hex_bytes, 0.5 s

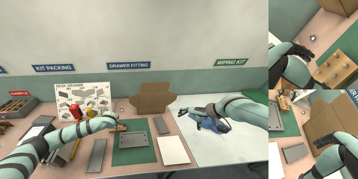R 277 403 275, 0 100 0, -63 0 78, 81, tips 13 -10 103, 18 89 104, 3 90 105. L -123 564 371, 0 100 0, 8 0 -100, 71, tips 12 2 105, 17 -81 105, 3 -81 106. Base. Camera 631, 0 59 81, 100 0 0

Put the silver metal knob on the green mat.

8008008008008008000008008008008008008008008008007F97F47FD8008008000007FE8657F282179C7F481979B800800800800
